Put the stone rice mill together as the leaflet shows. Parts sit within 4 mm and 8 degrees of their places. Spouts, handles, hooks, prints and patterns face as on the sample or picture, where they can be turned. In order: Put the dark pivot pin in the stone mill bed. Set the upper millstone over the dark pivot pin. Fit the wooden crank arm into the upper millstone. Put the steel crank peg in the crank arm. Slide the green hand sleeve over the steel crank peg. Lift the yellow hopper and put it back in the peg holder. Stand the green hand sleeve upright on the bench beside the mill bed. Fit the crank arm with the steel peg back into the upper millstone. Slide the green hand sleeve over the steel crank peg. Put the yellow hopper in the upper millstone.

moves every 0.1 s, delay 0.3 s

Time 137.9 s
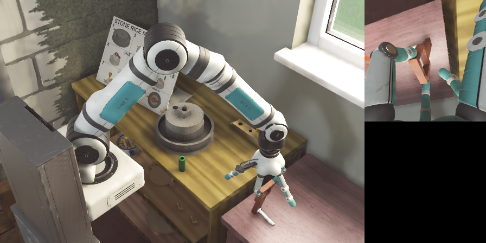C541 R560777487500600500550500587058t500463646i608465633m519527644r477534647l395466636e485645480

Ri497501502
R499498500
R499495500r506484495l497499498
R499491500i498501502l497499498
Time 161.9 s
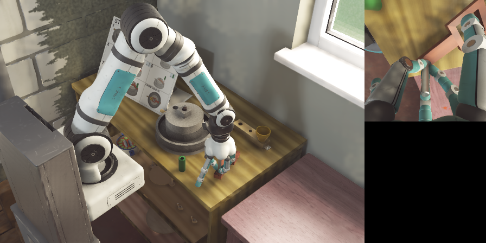C541 R527784514503600503589499455005t500491646i590471645m507509646r494509646l400468640e472638491

R498463504504481501500
R497464509503481501500
R495468516502481500500
R492473523501481500500
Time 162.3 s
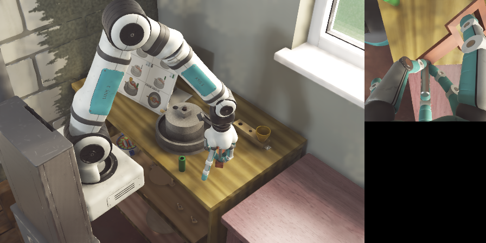C541 R526770514502600509598500478005t500491646i590471645m507509646r494509646l400468640e462633486

R490480528500481500500
R490486532500481500500
R489493534500481500500
R489497535501481501500
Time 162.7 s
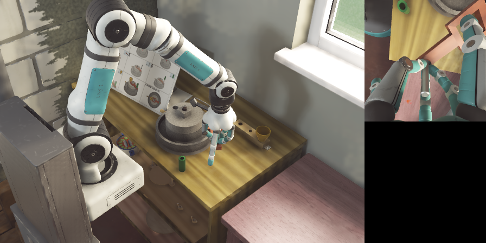C541 R524757523499599511600500508005t500491646i590471645m507509646r494509646l400468640e454629484

R489499535501481501500
R489500533501482500500
R489500529501484500500
R491499525500486500500
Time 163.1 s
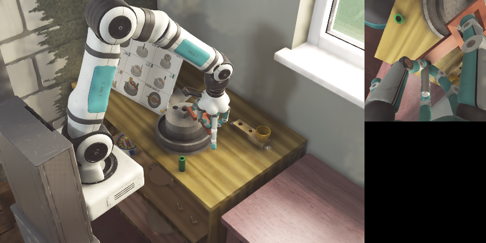C541 R519755540495599510592501540005t500491646i590471645m507509646r494509646l400468640e454630490

R494499518500490500500
R496499511501494500500
R498499504501497500500
hold
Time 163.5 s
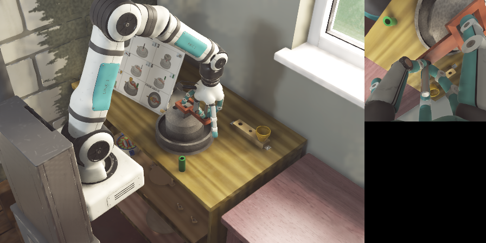C541 R515755552493599508582501558005t500491646i590471645m507509646r494509646l400468640e455632495

R500499499
hold
hold
R500500498
R501503498
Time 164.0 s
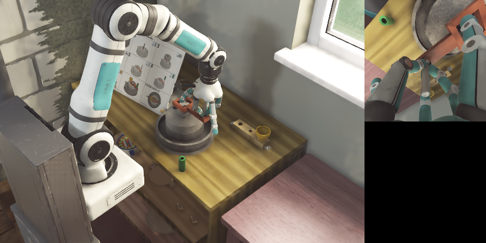C541 R514755553493599509580501560005t500491646i590471645m507509646r494509646l400468640e455632496

R501506499
R500507499
R500506499
R500505499
R500504499t500528479m484476479r515477480
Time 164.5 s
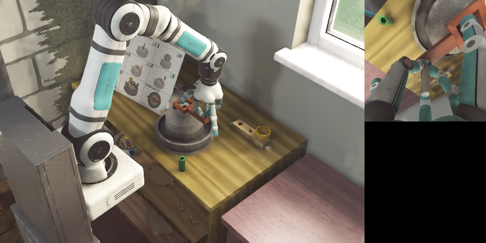C541 R515757553493599509580501560005t500491646i590471645m507509646r494509646l400468640e457633497

R499503499
R499503499
R500503499
R500504498
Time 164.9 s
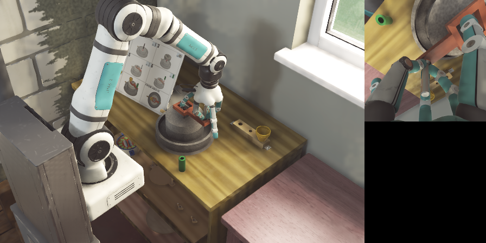C541 R515760553493599509580501560005t500490646i590471645m507509646r494509646l400468640e458634498

R500504498
hold
hold
hold
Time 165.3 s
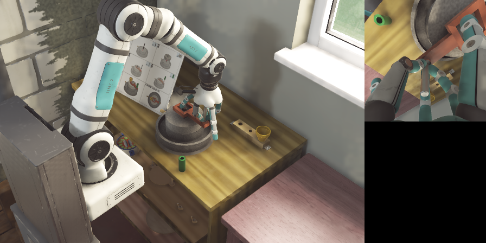C541 R515762553493599509580500560005t500490646i590471645m507509646r494509646l400468640e459634498

hold
R500501499
R500503499
R500504499
R500505499
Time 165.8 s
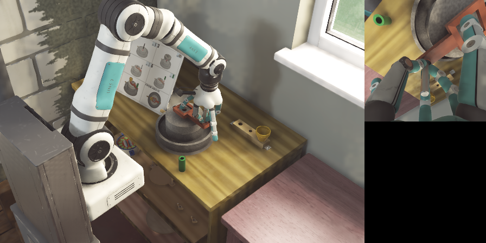C541 R515763553493599509580501560005t500490646i590471645m507509646r494509646l400468640e459634499

R499504499
R499503499499499498500
R498501500496499496500
R497500501495499495500
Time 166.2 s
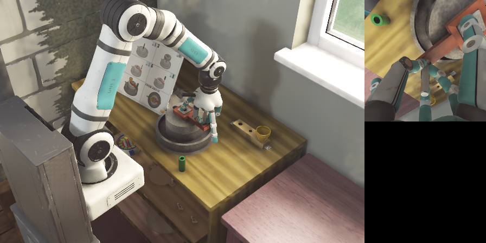C541 R515765553493599509580501560005t500490646i590471645m507509646r494509646l400468640e460635500

R498499502494498494500
R498499501494498493500
R498499501495499494500
R498499500496499495500
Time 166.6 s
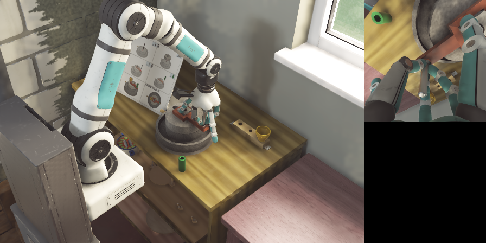C541 R514766553499600503579499561005t500490646i590471645m507509646r494509646l400468640e459635501

R499499500497499497500
R499499499498500498500
R500499499499500499500
hold
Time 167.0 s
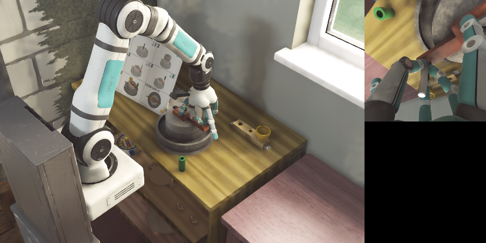C541 R514766554507600495577498563005t500490646i590471645m506509646r493509646l400468640e457635503

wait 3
R500499498
hold
R500499498
hold
hold
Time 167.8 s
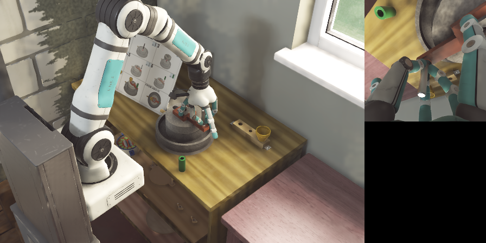C541 R514766554508599494577498563005t500490646i590471645m506509646r494509646l400468640e457635503

R500499500496501497500
R501499501493502495500
R501502501496501498500
R502508500500501502500
R502510499500502501500
R501512498t501529477m485477480r514478480
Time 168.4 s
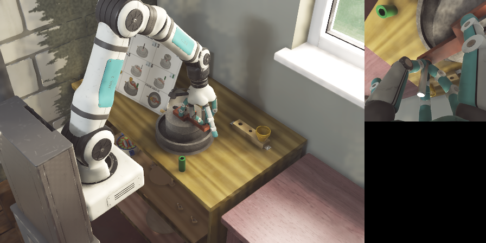C541 R514765554511599489578498562005t500490646i591470645m507509646r494509646l400468640e457635505

R500515497498502497500t500530476m484479481r515479481
R500517497497502497500
hold
R500515497
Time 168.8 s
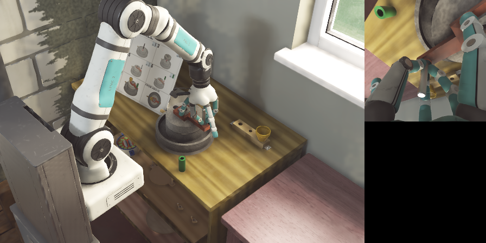C541 R515766555508599490579500561005t500490646i590468644m507508645r494508645l400468640e458636506

R500511497497499497500
R500507497498497498500
R500504497498497499500
R500502497498497499500
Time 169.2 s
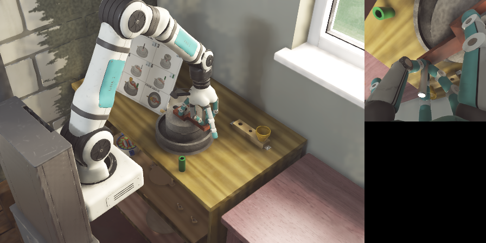C541 R515767555507599491580500561005t500490646i593467643m507508645r494508645l400468640e459637506

R499501496499499499500
R498501495499501500500
hold
hold
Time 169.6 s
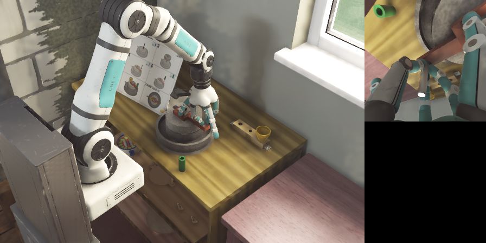C541 R515767555507599491577500564005t500490646i593470644m506509646r494509645l400468640e458636505

hold
R498500497500501500500
R497499496500502500500
R497499495500504500500
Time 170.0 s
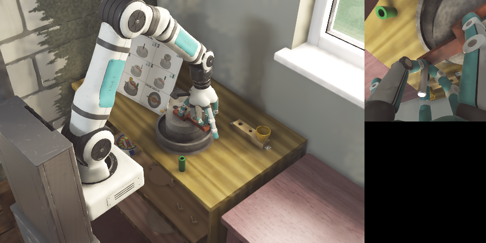C541 R514767554506599491577501563005t500490646i592471644m507509646r494509645l400468640e458636505

R497499496500505500500t500529476m484478480
R497499496500505500500
R497499496500504500500
R497500496500503500500
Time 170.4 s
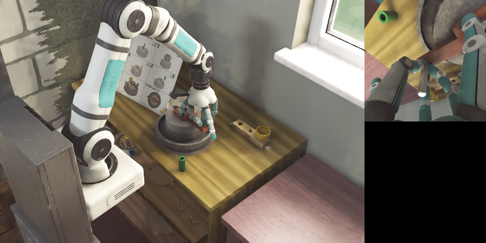C541 R513767553505599491580501560005t500490646i591471644m507509646r494509645l400468640e458636504

R497500496500503499500
hold
hold
hold
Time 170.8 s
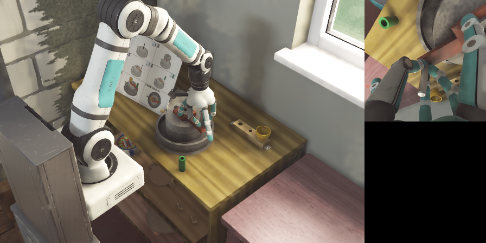C541 R512767552504599491584501555005t500490646i591471645m507509646r494509646l400468640e457635504

R500501499499502499500
R500503499498504498500
R499506499497504497500
R499509498497504497500
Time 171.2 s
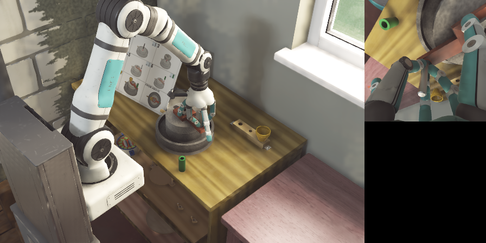C541 R511767552505599491585501553005t500490646i591470645m507509646r494509646l400468640e457635504

R499513498496504497500
R499516497495504496500
R498518497
R498519497
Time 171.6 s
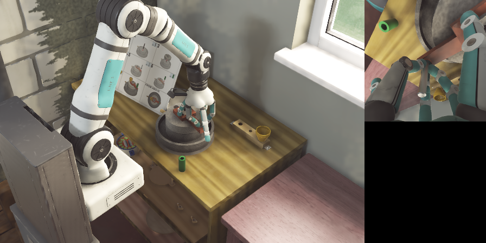C541 R511767552505599490587500549005t500490646i591466644m507508645r494509645l400468640e458635504

R499518497
R499516497
R500511497496499498500
R501506498498497499500
R501503498499496500500
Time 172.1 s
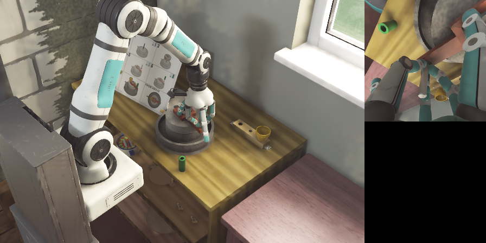C541 R511767552505599490588500547005t500490645i593466643m507509645r494509645l400468640e458636504

R501500498499496500500
R500499498
R499499498499499499500
hold
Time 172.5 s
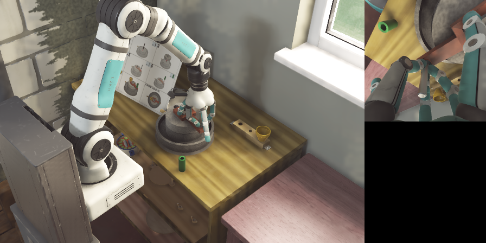C541 R511767552504600492586501551005t500490645i593470644m507509645r494509645l400468640e457635503

R499499498
R499499498
hold
hold
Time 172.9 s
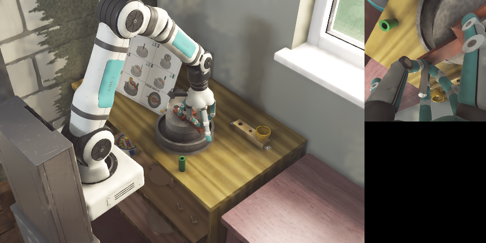C541 R511767552504599491585501552005t500490645i592471644m507509646r494509645l400468640e457635503

R501499499500499500500
R503499500500497500500
R505499502500494500500
R506499503499492500500
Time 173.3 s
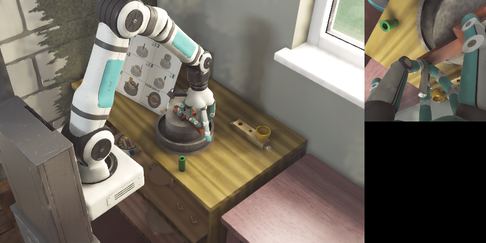C541 R511767552504600491585501553005t500490645i591471644m507509646r494509645l400468640e457635503

R506500504499491499500
R506499504500490499500
R507499504500490500500
R507500504500491500500
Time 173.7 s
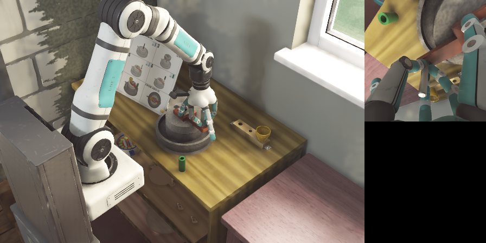C541 R513767553505599491580502560005t500490645i591471645m507509646r494509645l400468640e458636504

R505499504500493499500
R503499503500495499500
R502499501500496499500
R502499500
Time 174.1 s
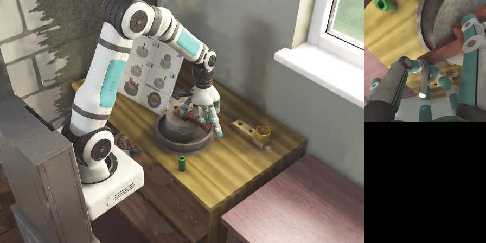C541 R516767556506599492570502572005t500490645i591471645m507509646r494509645l400468640e460637506

hold
hold
R500499499
hold
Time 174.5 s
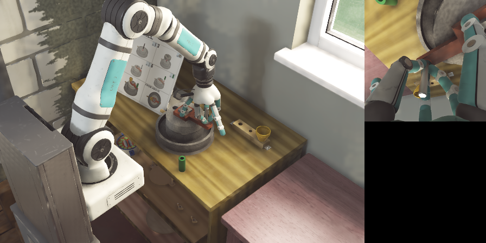C541 R517767557507599492567501574005t500490645i591471645m507509646r494509645l400468640e460637506

hold
R499499498500501500500
R498499497500503500500
R497499495500505500500
R496499494501506500500t500529477m483477479
R496499494501506501500
R497499495500506501500
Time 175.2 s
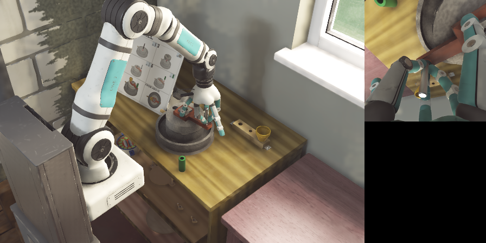C541 R516767556506599492570502571005t500490645i591471645m507509646r494509645l400468640e460637506

R497499497500505501500
R498499497
R499499498501501500500
hold
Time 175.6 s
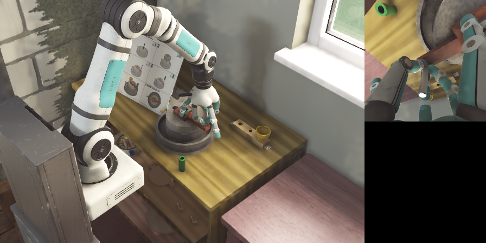C541 R515767554504600492576502565005t500490646i590471645m507509646r494509645l400468640e459636505

hold
R500499498500501501500t500516490m490488491r508488492
Rt500499500m500499500r500499500
R499499498500502500500m500501500r500501500
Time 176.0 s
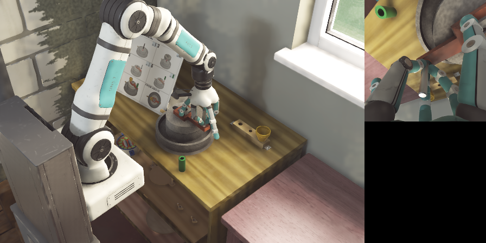C541 R515767554504600493577502564005t500490646i590471645m507509646r494509645l400468640e459636504

Rr500501499
R499500498500502500500t500501499m500501499r500500499
R500500499500502500500t500500499r499500499
R500499499500502500500t500495499i502499499m503504499r497503499l499500499
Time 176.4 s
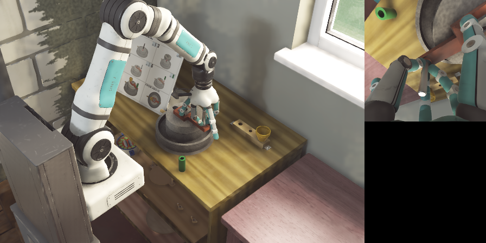C541 R514767554503600493578502562009t500488646i590471645m508510646r493511646l400468640e459636504

Rt500490500i512496493m506508500r494508500l493498495
R499499498500501500500t500487500i518494488m507510501r492510501l492497494
Rt500491501i518494487m505507501r494508501l492497493
Ri512496491r497504501l495498495
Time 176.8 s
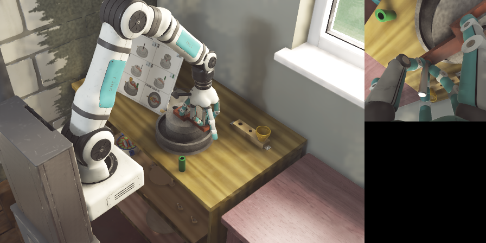C541 R514767554503600493580502560017t500483646i593470644m511514645r491513645l399467639e459636504

Ri507498494
R500498499t500498500m501502500r499502500l496499496
R500489499t500495500i502500498m503505500r497504500
R500478499t500492500m504507500r495506500
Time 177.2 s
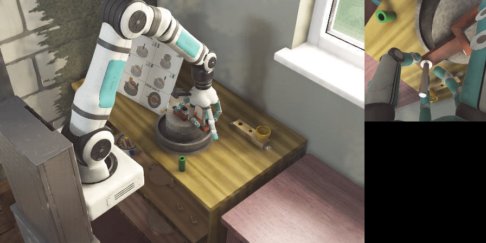C541 R514767554503600492580502560035t500474647i611464631m515520646r485521646l394466636e459636504

R500465499
R501457497
R504460487r499502500
R509471476501501500500
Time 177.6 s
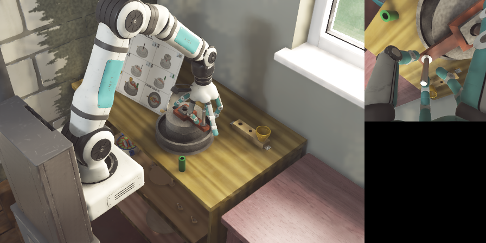C541 R514758554503600492580502560048t500467647i612464629m519526646r481526646l394466636e455634501

R514492464502501501500
R515511457502501501500
R507522454501502501500
R496524457501502501500
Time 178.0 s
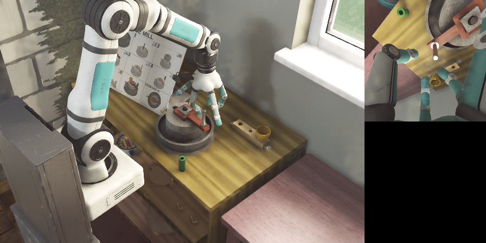C541 R518746545503600494580501559051t500466646i612464629m520528646r480527646l394466636e450630492

R478524470502501500500
R462524483502501500500
R455525493501502500500
R457527499501502501500
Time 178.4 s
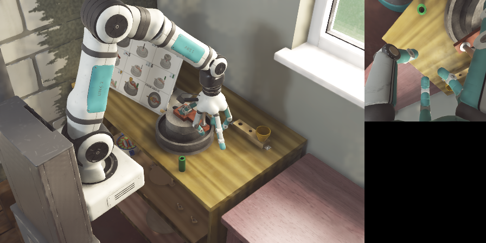C541 R516757528501600497582501558052t500466646i612464629m520528646r480528646l394466636e449629487

R467533501502501501500
R477538500502501501500
R488533499
R496524499
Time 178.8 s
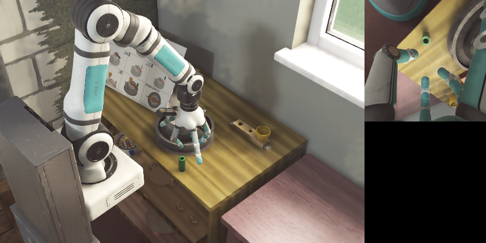C541 R499767527501600499583500556052t500466646i612464629m520528646r480528646l394466636e446628486

R499512499
hold
hold
hold
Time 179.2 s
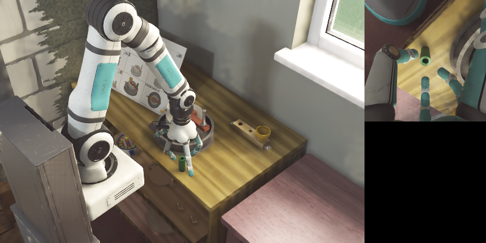C541 R495781527500600500583500555052t500466646i612464629m520528646r480528646l394466636e453631494

hold
R501507499t500503500m499498500r502498500l493497493
R501515499t500505500m498496500r502496500
R500522499r502496500l493498494
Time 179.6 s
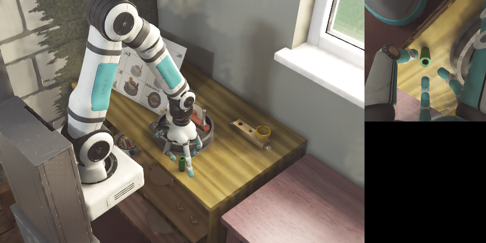C541 R495781527500600500583500555052t500466646i612464629m520528646r480528646l394466636e453631494

R500526499t500505500m498497500r502496500
R500523499t500505500m497497500r503497500
R500517499m497497500r503497500
R500510499t500501500m499500500r501500500
